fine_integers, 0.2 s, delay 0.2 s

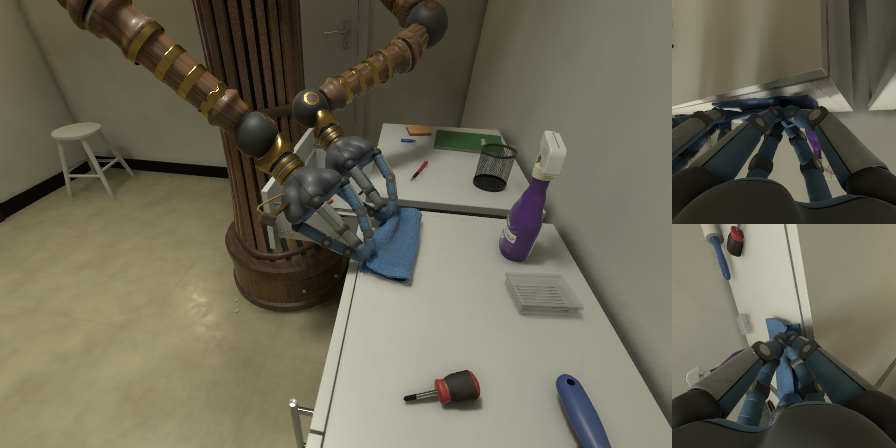R 838 -218 840, 75 31 -58, -65 49 -58, 0, tips 0 -5 181, 9 3 183, 1 14 181, -12 1 182. L 765 -100 838, 79 15 -59, -54 62 -57, 1, tips 0 12 181, 10 -1 183, -1 -8 182, -12 -3 180. Camera 1188 -504 1223, -67 45 -59, 56 83 -1
83811,-21780,83976,-12332,18274,-2230,0,0,-522,18140,904,343,18294,73,1374,18129,-1155,109,18227,76507,-10005,83793,-10390,19633,-3337,111,0,1242,18102,961,-106,18269,-86,-829,18239,-1224,-255,17979

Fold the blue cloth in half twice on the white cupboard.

83552,-22125,83886,-12541,18121,-2057,0,0,3180,15431,-4317,11,13914,41,-3552,14006,3832,7,13833,78040,-9151,83716,-10914,19294,-2969,0,0,-2420,15425,-4214,-10,13883,5,4192,13865,3405,24,14037
